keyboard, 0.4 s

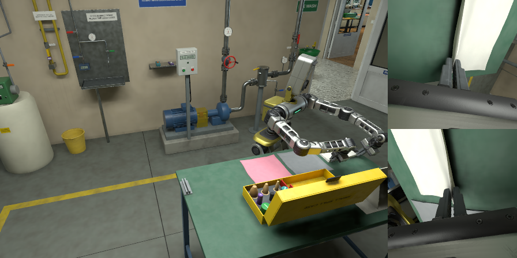R 912 1009 1356, -3 88 48, 24 47 -85, 6. L 1124 1011 1417, -23 88 41, -24 -47 85, 5. Base. Camera 1037, -1 49 87, 100 2 0

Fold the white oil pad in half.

R> d1 r1 s1 z24 L> r1 z25
